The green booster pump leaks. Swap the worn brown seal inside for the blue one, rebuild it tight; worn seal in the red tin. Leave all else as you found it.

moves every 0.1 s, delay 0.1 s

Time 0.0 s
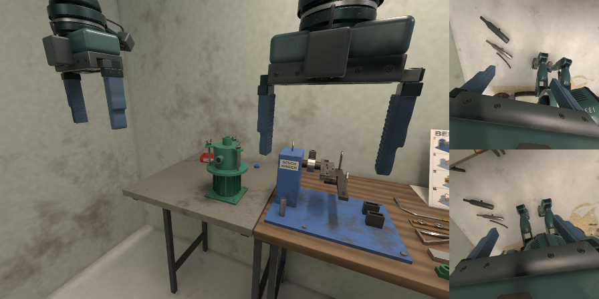C516 R527521305500600500585500448110e560484241 L448516335500600499585499447110e410490277 E531516

hold
R500497500 L500497500
R500490500e500491500 L500490500e500491500
R500482500e500482500 L500482500e500482500
R500478500e500477500 L500478500e500478500
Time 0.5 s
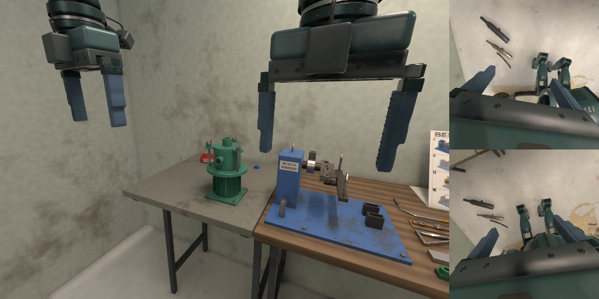C516 R527520305500600500585500448110e560485241 L448515335500600499585499447110e410491277 E531516

R500481500e501479500 L500481500e499479500
R500487500e501484499 L500488500e499485500
L500495500
hold
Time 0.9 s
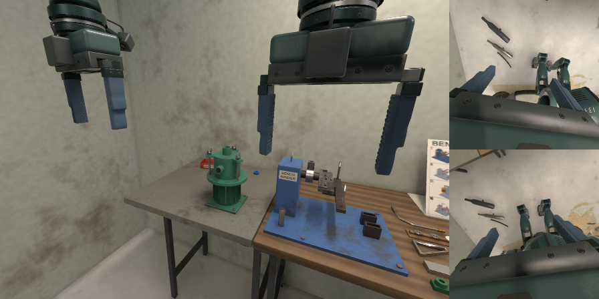C516 R527521305500600500585500448110e560484241 L448516335500600499585499447110e410490277 E531516

hold
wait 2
R500499500
R500496500e500496500 L500501500e498497500
R500492500e500491500 Le496494500
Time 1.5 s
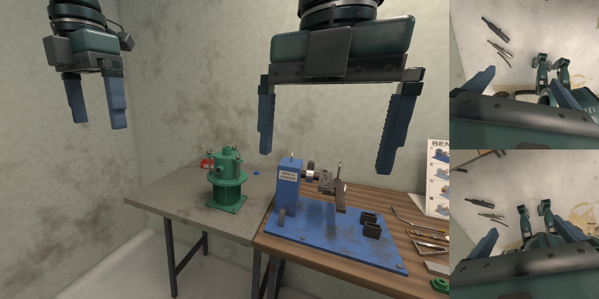C516 R527521305500600500585500448110e560484241 L448516335500600499585499447110e410490277 E531516

R500488500e500488500 Le494492500
R500486500e500486500 Le493491500
R500484500e500483500 Le492489500
R500482500e501481500 Le492487500
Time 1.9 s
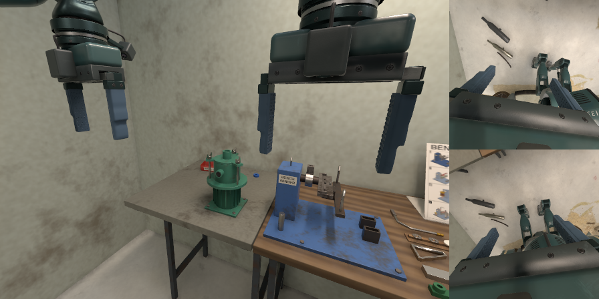C516 R527521305500600500585500448110e560484241 L448521335500600499585499447110e407492277 E531516

R500480500e501480500 Le492486500
R500480500e500479500 Le492486501
R500480500e500479500 Le492486501
R500481500e500480500 L499500501e493487501
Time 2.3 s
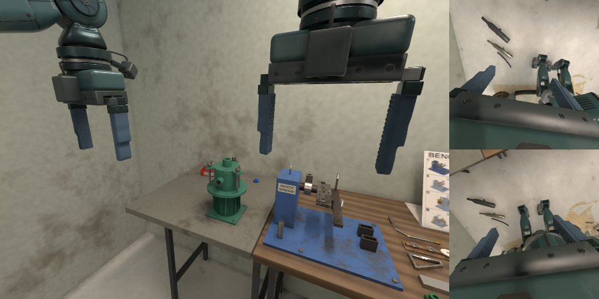C516 R527521305500600500585500448110e560484241 L448529335500600499585499447110e404495277 E531516

R500482500e500482500 Le494488501
R500483500e500483500 Le495488501
R500485500e500485500 Le496490501
R500488500e500488500 L500499500e497492501
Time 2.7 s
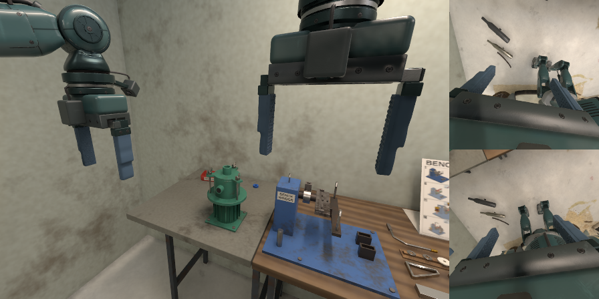C516 R527521305500600500585500448110e560484241 L448537335500600499585499447110e401497278 E531516

R500492500e500492500 Le498495501
R500496500
hold
hold
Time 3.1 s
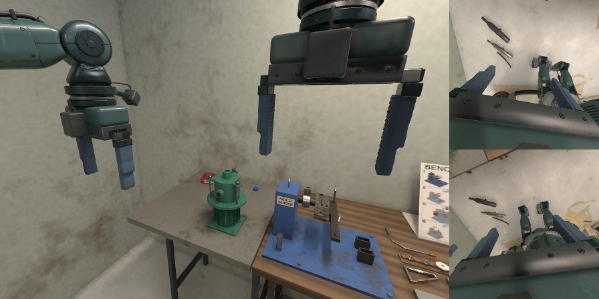C516 R527521305500600500585500448110e560484241 L448541335500600499585499447110e400498278 E531516

hold
L500498499
L500496499501502499500
L500494499502504498500
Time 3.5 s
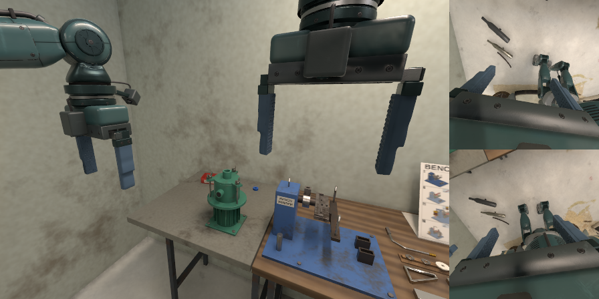C516 R527521305500600500585500448110e560484241 L448540335500600499585499447110e400498278 E531516

L500493498503505497500
L500491497503506496500e490510499
L500488496504507495500e488513499
L499486495505508495500e487515498
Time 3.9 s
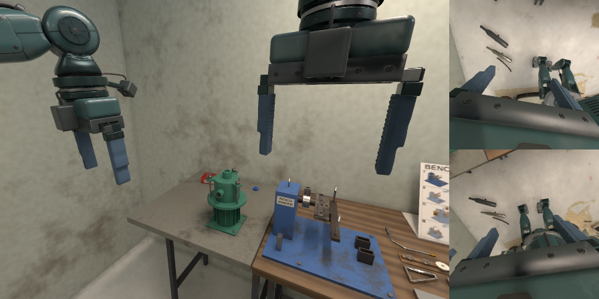C516 R527521305500600500585500448110e560484241 L448537334506600503580498440110e397501277 E531516

L498485494507510494500e487517498
L498486497508511494500e485520499
L497489504511512493500
L498494515515513492500
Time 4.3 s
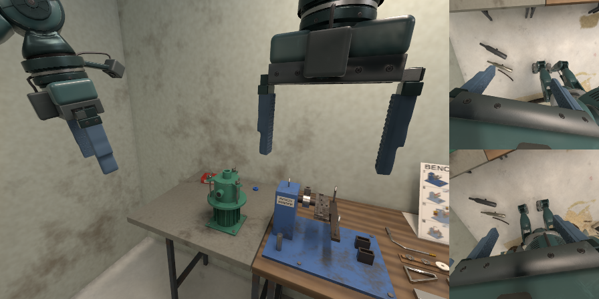C516 R527521305500600500585500448110e560484241 L447531332516598513570498429110e392508276 E531516

L500498527519514492500
L503500535522514492500e487533514
L507498540525516493500e489535516
L512493541529517494500e492538521
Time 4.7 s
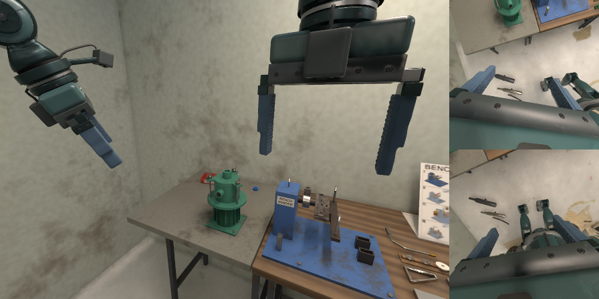C516 R527521305500600500585500448110e560484241 L448530344533588535554514417110e385522280 E531516

L518487540531517495500e496537524
L525479538534518497500e501537530
L530471534537518499500e506533532
L537462527541518500500e510530534
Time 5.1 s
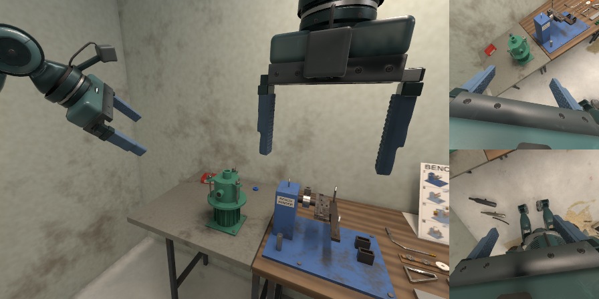C516 R527521305500600500585500448110e560484241 L457523361550562560533550420110e384537291 E531516

L544452519545518501500e517525537
L554447512549517503500e523519540
Re501500500 L561457508548515505500e524512536
L565471503544513505500e523507528
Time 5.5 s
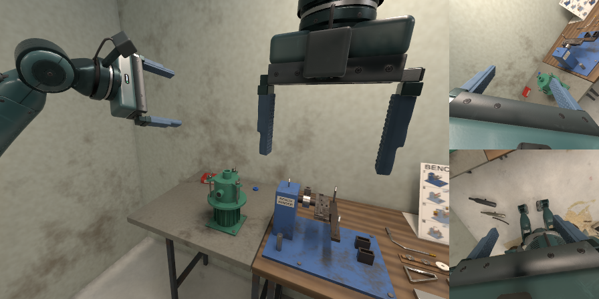C516 R527521305500600500585500448110e560484241 L477504369567517572515592464110e391549308 E531516

L557484499535511501500e516504518
Re501499500 L544493500524511495500e508501509
L533499501517511492500e504501503
Re500501500 L528503499514512492500e502500502
